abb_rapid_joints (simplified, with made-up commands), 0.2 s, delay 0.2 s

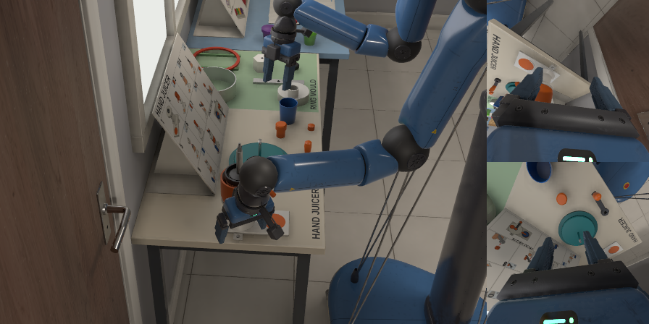R joints 9 -1 113 7 -108 -57, 436 -246 996, 9 11 -99, -76 64 1, 58. L joints 19 13 85 20 -95 -80, 525 289 944, 15 -30 -94, 89 45 0, 92. Torso joints 829. Base. Camera 510 1350 1984, 1 -78 -63, -100 -2 1
T_ROB_R: MoveAbsJ [9.3,-0.6,113.0,7.5,-108.3,-56.5], v10, fine, tool0;
T_ROB_R: g_MoveTo 57.6;
T_ROB_L: MoveAbsJ [18.9,12.6,85.2,19.7,-94.8,-79.8], v10, fine, tool0;
T_ROB_L: g_MoveTo 91.6;
Set_torso [829.5];
Set_base [0.0,0.0,0.0];

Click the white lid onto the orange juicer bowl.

T_ROB_R: MoveAbsJ [23.0,-0.1,106.4,4.4,-106.2,-86.7], v300, fine, tool0;
